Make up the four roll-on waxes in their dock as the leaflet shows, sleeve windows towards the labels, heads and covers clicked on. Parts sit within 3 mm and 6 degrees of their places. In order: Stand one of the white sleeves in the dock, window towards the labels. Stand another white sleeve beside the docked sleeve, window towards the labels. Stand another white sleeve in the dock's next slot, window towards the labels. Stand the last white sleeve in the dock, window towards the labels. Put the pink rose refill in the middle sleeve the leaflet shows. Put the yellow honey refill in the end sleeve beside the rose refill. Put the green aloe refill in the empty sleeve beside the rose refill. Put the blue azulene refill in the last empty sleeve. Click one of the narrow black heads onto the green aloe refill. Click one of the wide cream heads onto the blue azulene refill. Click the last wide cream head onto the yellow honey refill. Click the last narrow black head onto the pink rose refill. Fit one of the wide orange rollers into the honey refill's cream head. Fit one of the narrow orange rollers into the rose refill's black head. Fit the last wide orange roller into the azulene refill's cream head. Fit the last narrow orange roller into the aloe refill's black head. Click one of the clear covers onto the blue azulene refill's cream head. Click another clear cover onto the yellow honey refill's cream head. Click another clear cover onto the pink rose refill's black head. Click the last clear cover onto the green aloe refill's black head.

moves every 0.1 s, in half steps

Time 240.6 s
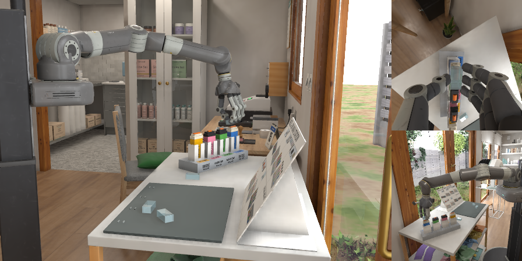C510 R538563690518598494572483432021t500476675i530520678m500520678r470519678e431477674

R500500497
R500502497
R498508499
R498516499499500502500
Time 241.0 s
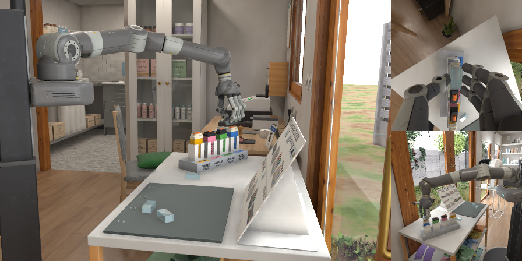C510 R538564690518598493572482432021t500476675i530520678m500520678r470519678e431477675

R501516498
R504512498
R506508500
R508506499
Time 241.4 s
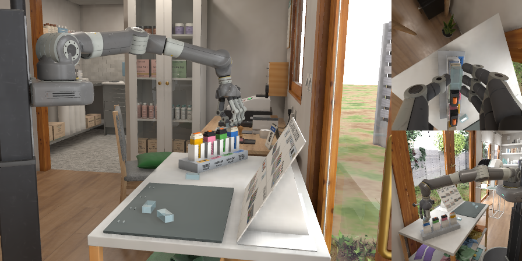C510 R539567690517598493572482433021t500476675i530520678m500520678r470519678e432479674

R508504499502500507500
R507506498504500514500
R508508497504500520500
R504510498504500520500
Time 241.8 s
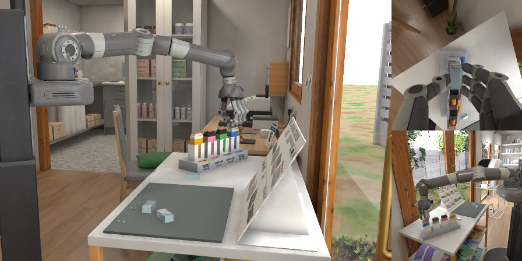C510 R540568690509599495573490432021t500476675i530519678m500520678r470519678e440481668

R501514498r500487495
R498520499
R496524499
R498524499
